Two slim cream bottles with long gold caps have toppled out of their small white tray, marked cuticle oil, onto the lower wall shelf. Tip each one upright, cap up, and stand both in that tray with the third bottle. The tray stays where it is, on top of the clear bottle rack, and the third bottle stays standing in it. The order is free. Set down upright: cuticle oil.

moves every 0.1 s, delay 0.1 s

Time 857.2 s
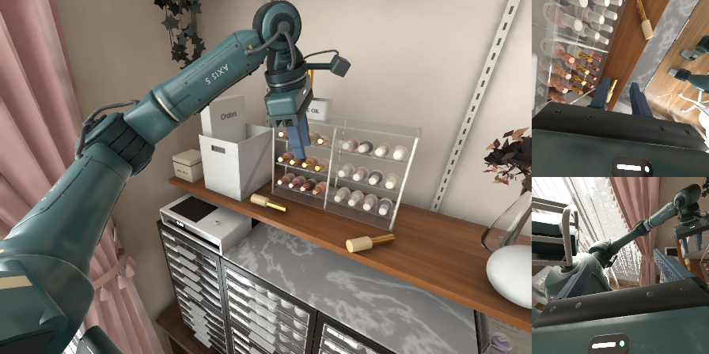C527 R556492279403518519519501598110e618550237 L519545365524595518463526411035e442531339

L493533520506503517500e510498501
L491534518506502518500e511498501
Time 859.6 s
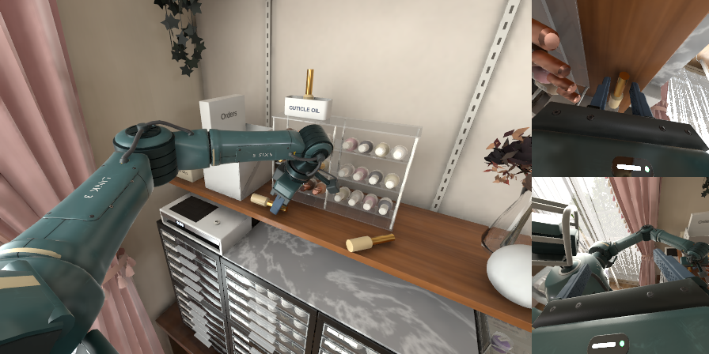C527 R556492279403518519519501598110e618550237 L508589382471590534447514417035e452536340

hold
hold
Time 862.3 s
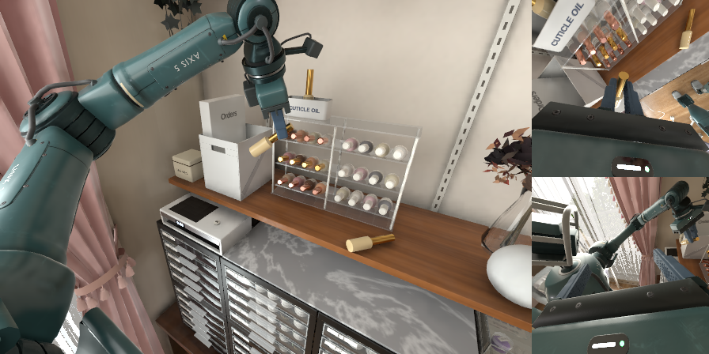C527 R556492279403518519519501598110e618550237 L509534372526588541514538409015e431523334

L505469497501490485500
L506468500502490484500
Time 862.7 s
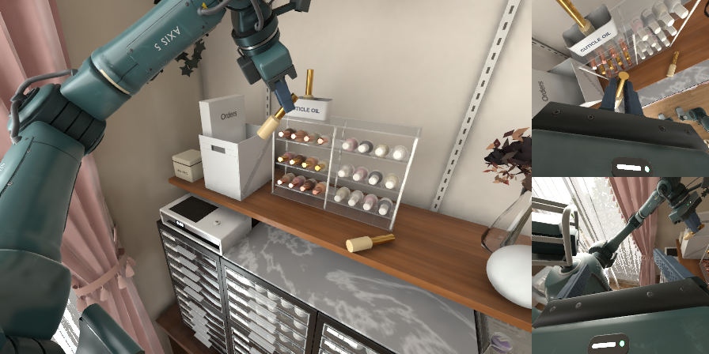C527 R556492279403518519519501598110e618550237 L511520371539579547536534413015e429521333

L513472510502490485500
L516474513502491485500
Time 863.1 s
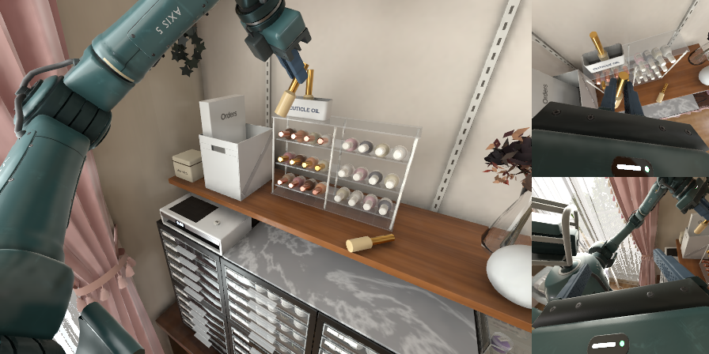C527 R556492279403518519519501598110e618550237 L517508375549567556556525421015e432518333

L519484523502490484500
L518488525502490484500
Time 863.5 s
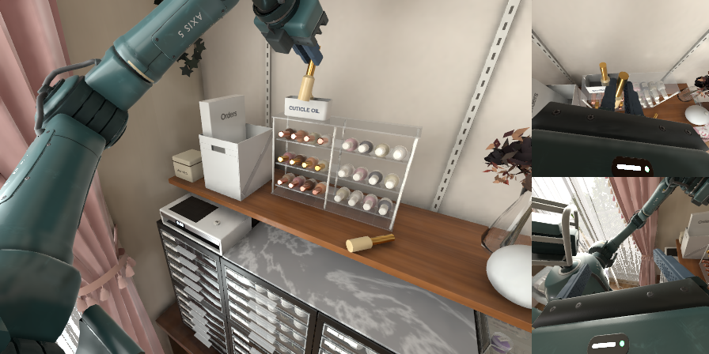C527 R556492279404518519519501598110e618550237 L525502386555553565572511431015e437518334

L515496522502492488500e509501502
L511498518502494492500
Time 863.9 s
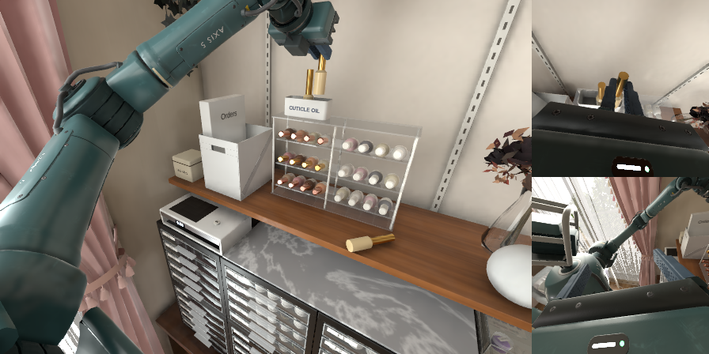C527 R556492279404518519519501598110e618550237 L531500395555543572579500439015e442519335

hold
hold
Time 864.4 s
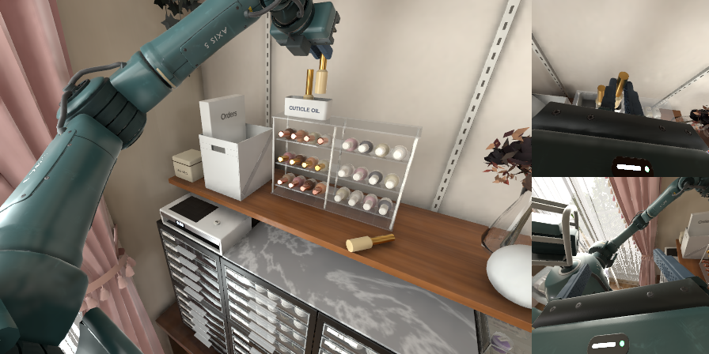C527 R556492279404518519519501598110e618550237 L532500396555542572579500439015e443519336

L505505505501500499500
L504507505
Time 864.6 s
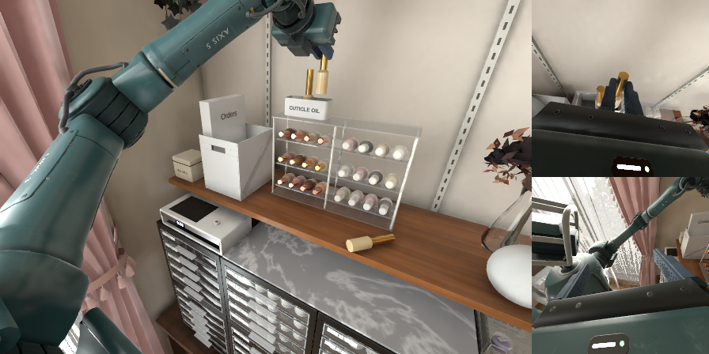C527 R556492279404518519519501598110e618550237 L533500396555542572579500439015e444519336

L501510503
L500512501
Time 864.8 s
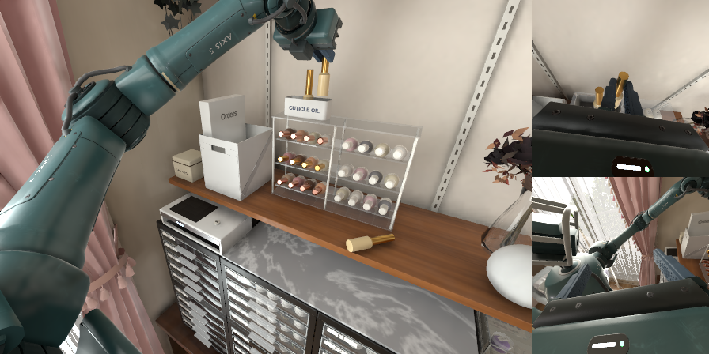C527 R556492279403518519519501598110e618550237 L534502397556541572579500439015e444520336

L500514500
L500517500
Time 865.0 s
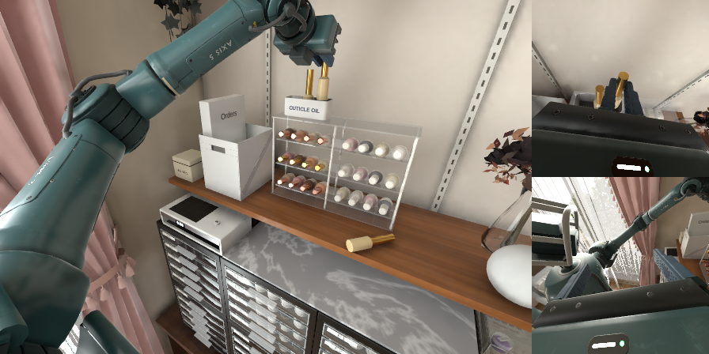C527 R556492279403518519519501598110e618550237 L534504398556541572579500439015e443521336

L500516500
L500514500
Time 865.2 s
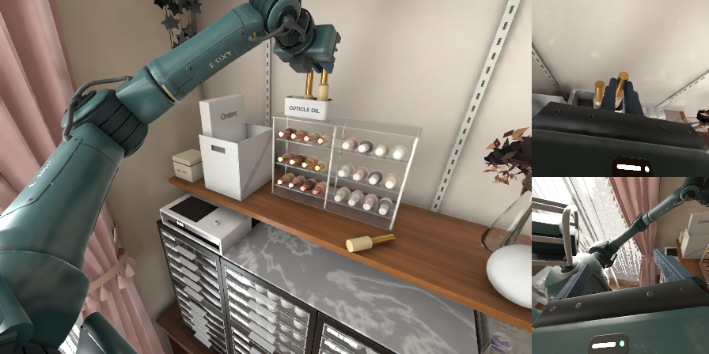C527 R556492279403518519519501598110e618550237 L534508398556541572579500439015e442523337

L500511499
L500507500
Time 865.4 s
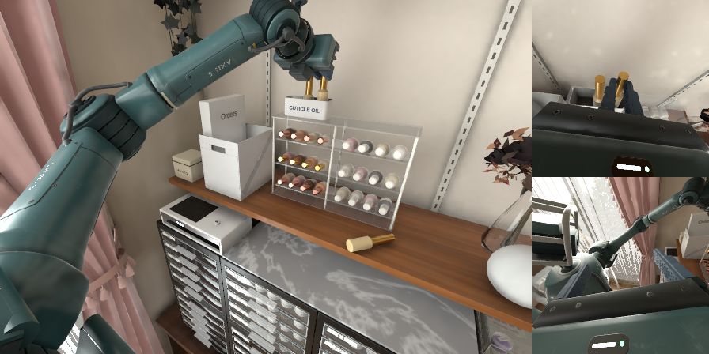C527 R556492279403518519519501598110e618550237 L534511398556541572579500439015e441525337

L500505500
L500504500
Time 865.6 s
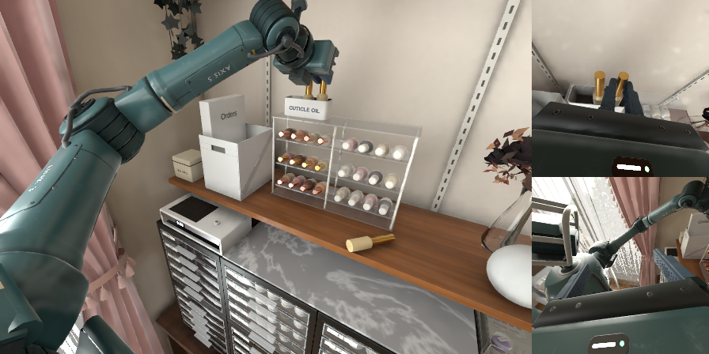C527 R556492279403518519519501598110e618550237 L534513397556541572579500439015e440526337

L500502500
L500502500
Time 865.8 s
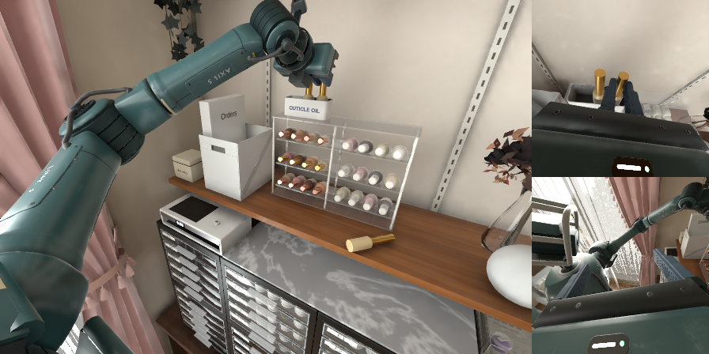C527 R556492279403518519519501598110e618550237 L534514397556541572579500439015e440526337

hold
hold
L500502501500500501510
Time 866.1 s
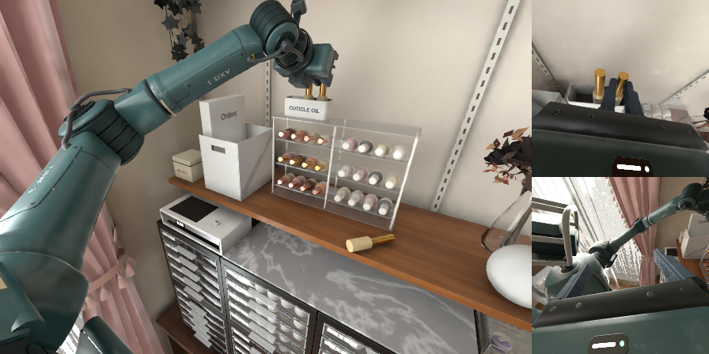C527 R556492279403518519519501598110e618550237 L534514397556541572579500439015e440526337

L500502501500500501507
hold
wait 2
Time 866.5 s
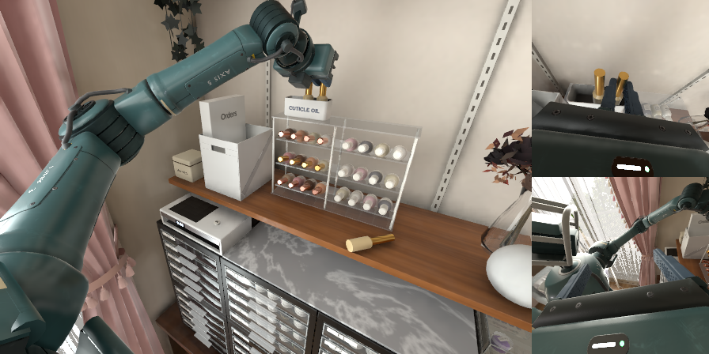C527 R556492279403518519519501598110e618550237 L534514397556541572579500439015e440526337

hold
hold
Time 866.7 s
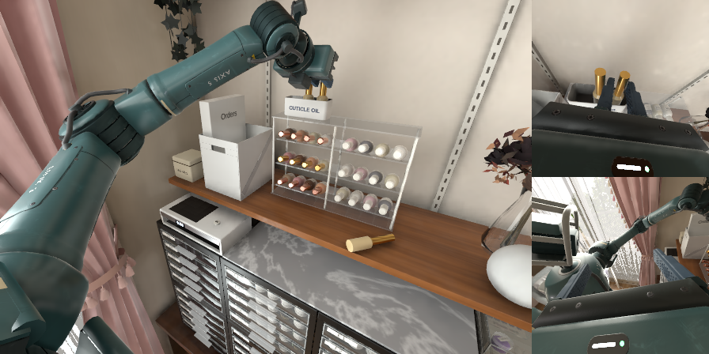C527 R556492279403518519519501598110e618550237 L534514398555541572579500439022e440526337

hold
hold
L496500493
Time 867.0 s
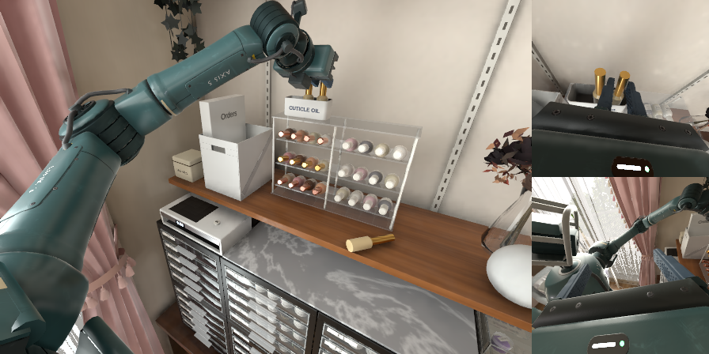C527 R556492279403518519519501598110e618550237 L534514398555541572579501439022e440526337

L491500485
L487504474
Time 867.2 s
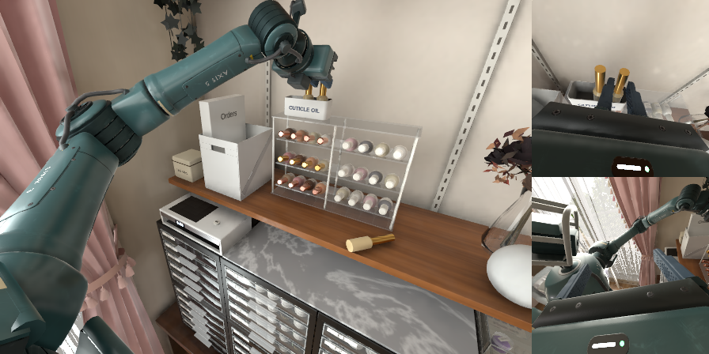C527 R556492279403518519519501598110e618550237 L533514395556541572579501439022e439526337

L487511464499501501500
L495521460497504506500e483500495
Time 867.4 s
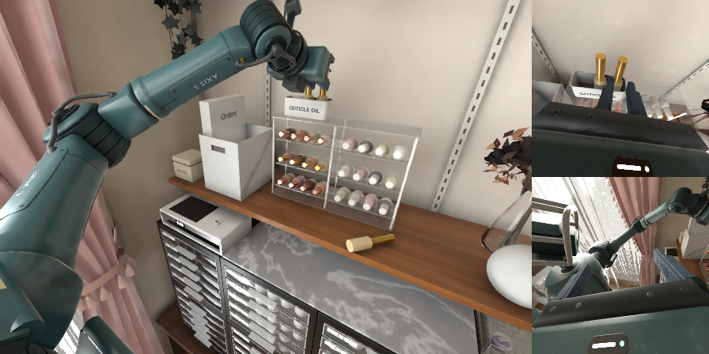C527 R556492279403518519519501598110e618550237 L530516389556541572579501439022e435527336

L505529460495508511500e495498498
L512532463493510514500e504498501
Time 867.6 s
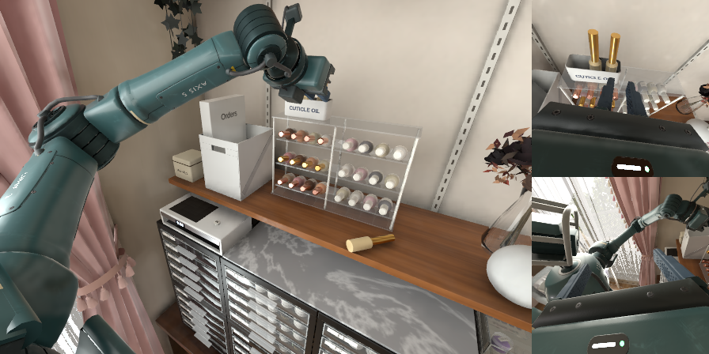C527 R556492279403518519519501598110e618550237 L529521380556546569576504436022e431528335

L516534466493511514506
L519535469493511514500
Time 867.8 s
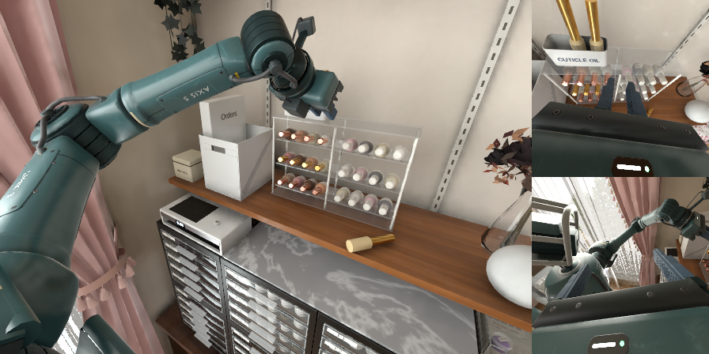C527 R556492279403518519519501598110e618550237 L532528372556555562570508430022e431527335

L520537470493511515512
L521537473493511514500
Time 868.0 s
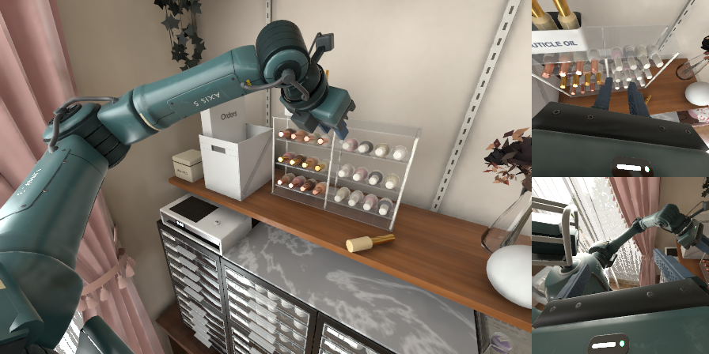C527 R556492279403518519519501598110e618550237 L536536365554564554563512423032e435527336

L522536475493511514500
L522537476493511514500
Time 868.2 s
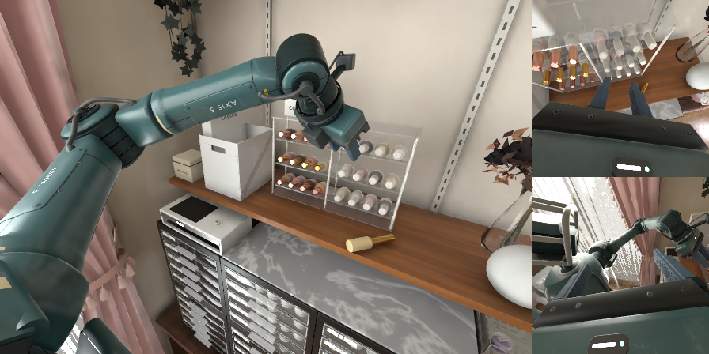C527 R556492279403518519519501598110e618550237 L541544359551573546555514418034e440528338

L522537477493511514500
L521538479493511514500
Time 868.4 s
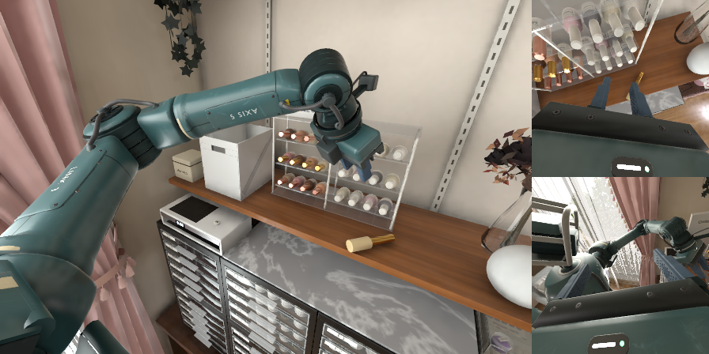C527 R556492279404518519519501598110e618550237 L546553354546580538546515413034e446528339

L521537482494510513500
L519535486495509512500
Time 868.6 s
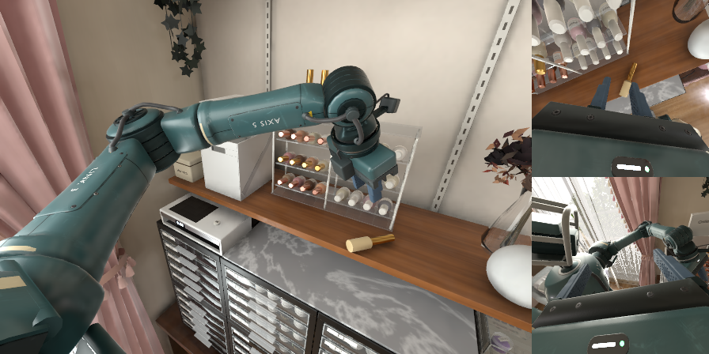C527 R556492279404518519519501598110e618550237 L550561349540587531537515408034e453529339

L516531490495509510500e526505499
L511525496497506507500
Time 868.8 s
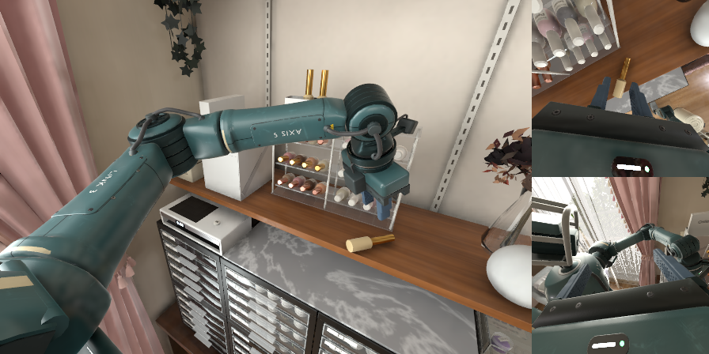C527 R556492279404518519519501598110e618550237 L554569346533591525529515406034e460531339

L506516500499502503500
L502507501499501501500
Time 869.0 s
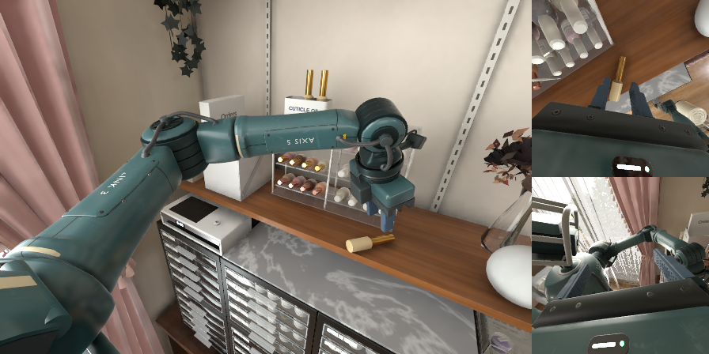C527 R556492279403518519519501598110e618550237 L556574346530593522525514404034e465532339

L501502500
hold
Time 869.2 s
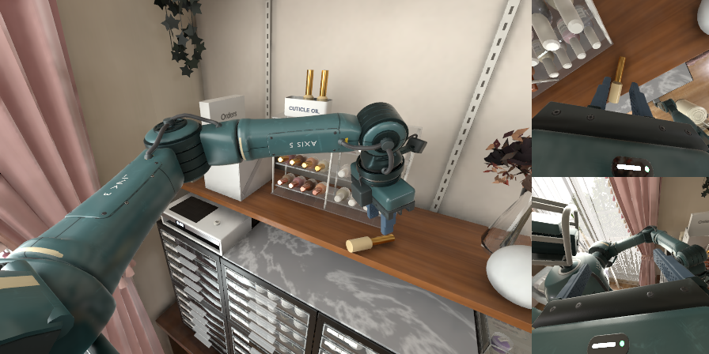C527 R556492279404518519519501598110e618550237 L557575346530593521525514404034e466533339

hold
L501506502
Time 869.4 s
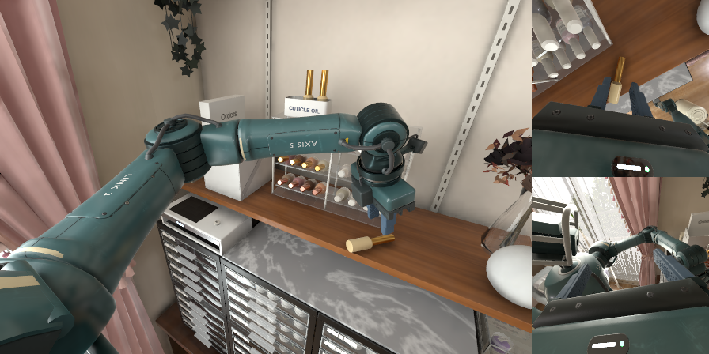C527 R556492279403518519519501598110e618550237 L557575346530593521525514404034e466533339

L503513504
L506521506
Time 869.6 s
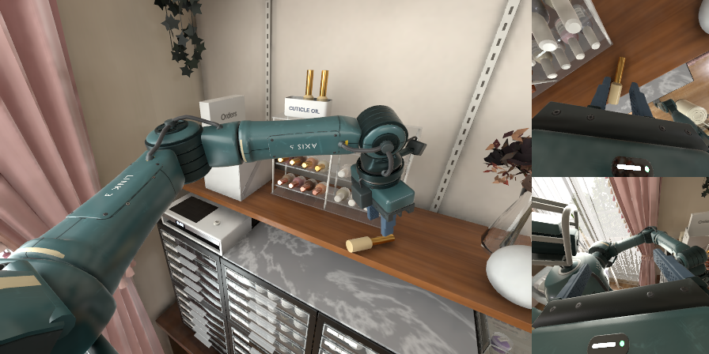C527 R556492279404518519519501598110e618550237 L557577347530593521525514404034e466534339

L508525507
L506523506
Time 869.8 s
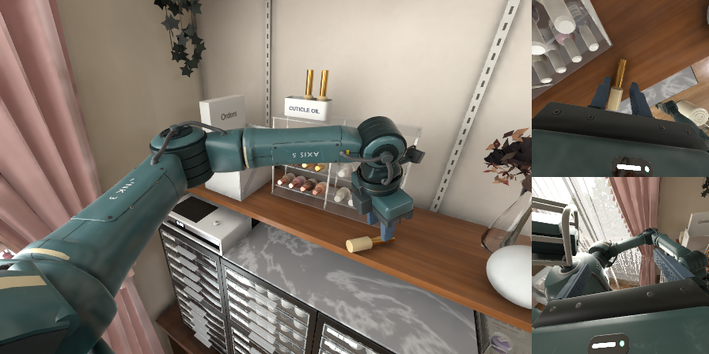C527 R556492279404518519519501598110e618550237 L559582348530593521525514404034e467536339

L505516504
L503510502
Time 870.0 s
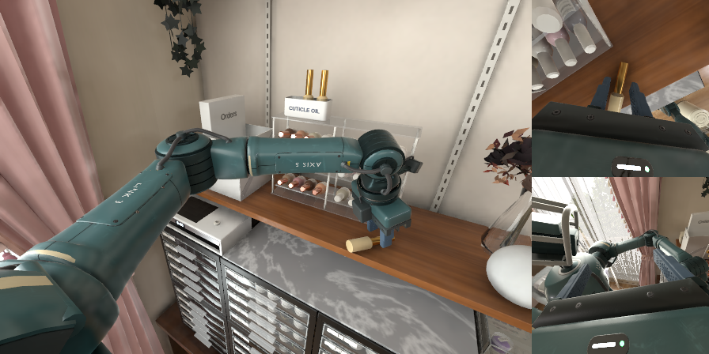C527 R556492279404518519519501598110e618550237 L560587349530593521525514404034e468539339

L502505501
L500502501
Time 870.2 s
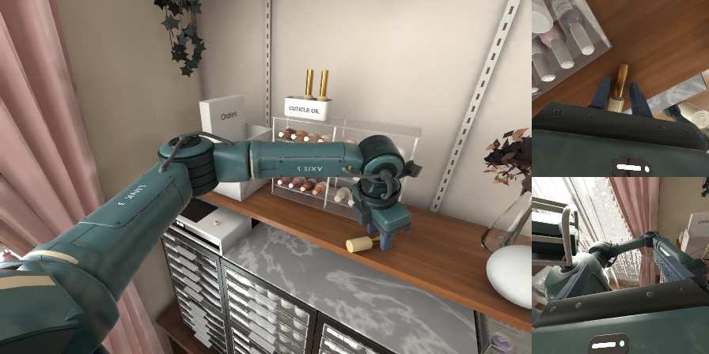C527 R556492279404518519519501598110e618550237 L561588349530593521525514404034e469540339

hold
L500500500500500500466
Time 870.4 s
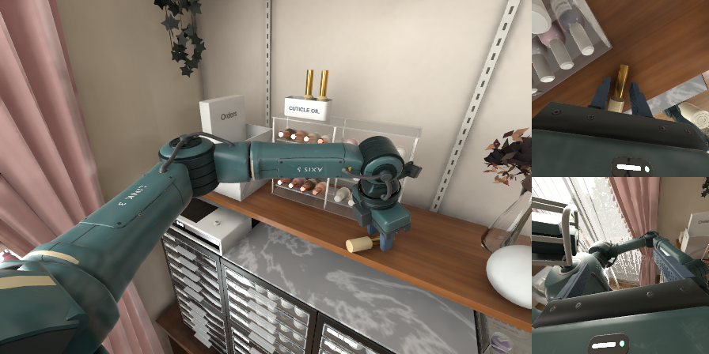C527 R556492279404518519519501598110e618550237 L561589350530593521525514404034e469540339

hold
hold
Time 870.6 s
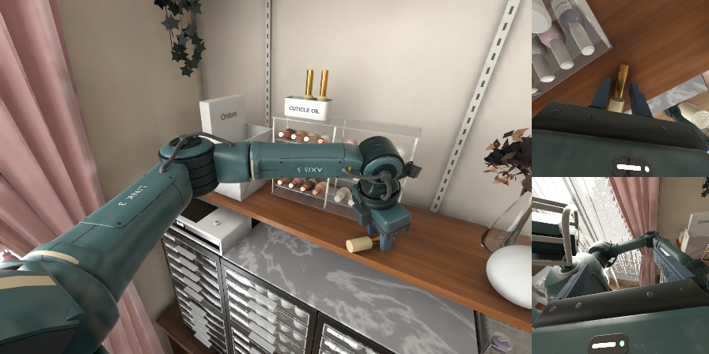C527 R556492279404518519519501598110e618550237 L561589350530593521525514404029e469540339

hold
hold
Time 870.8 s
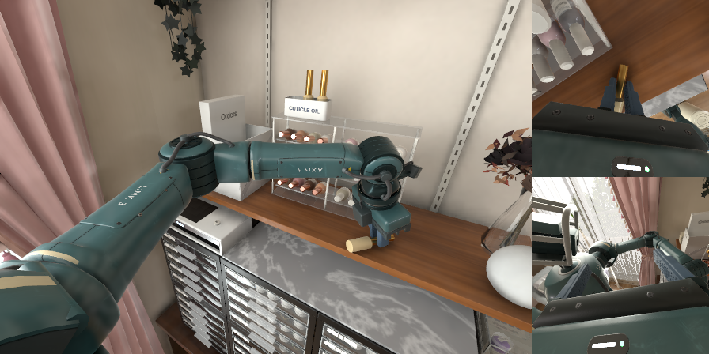C527 R556492279403518519519501598110e618550237 L561589350530593521525514404015e469540339

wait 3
L500498500
L500495500
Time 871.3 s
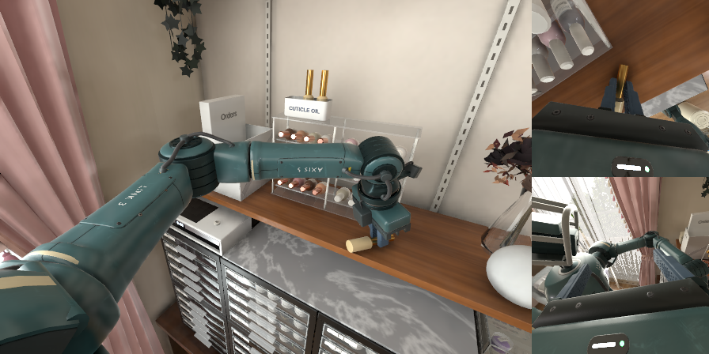C527 R556492279403518519519501598110e618550237 L561589350530593521525514404015e469540339

L500490500
L500485500
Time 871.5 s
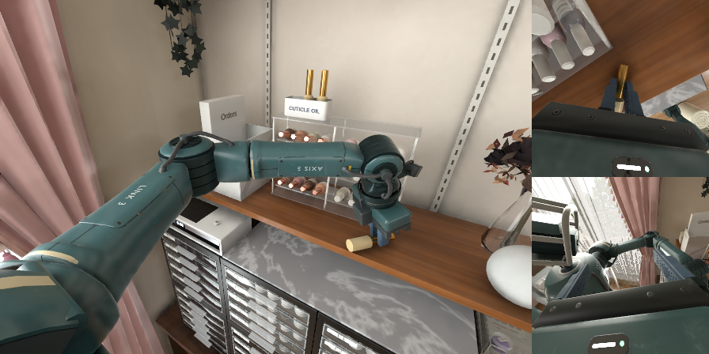C527 R556492279403518519519501598110e618550237 L561588350530593521525514404015e469540339

L499479500
L498474500500500499500
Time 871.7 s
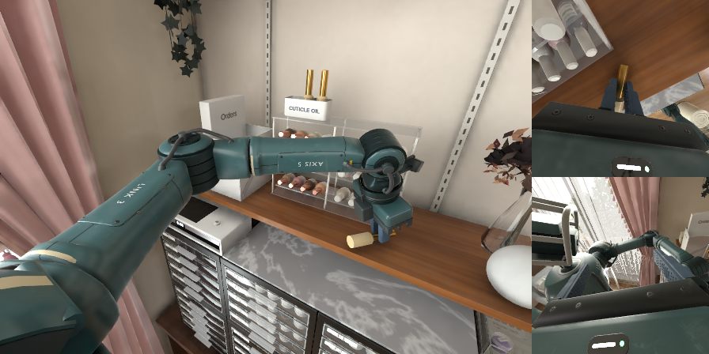C527 R556492279403518519519501598110e618550237 L561585350530593521525514404015e469538339

L497467503502500495500
L495461505503500490500
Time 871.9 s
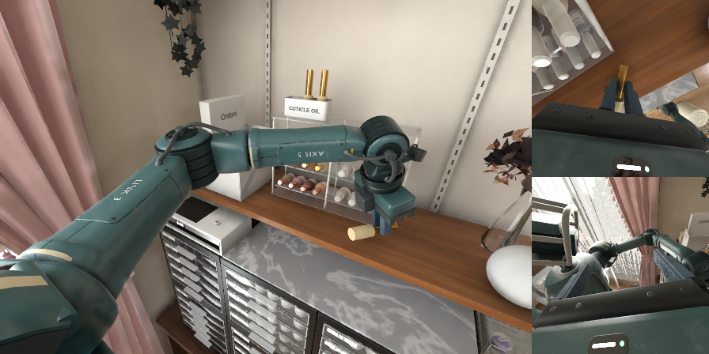C527 R556492279403518519519501598110e618550237 L560579350530593521525514404015e469536339

L491459507504500485500
L489459510505500482500
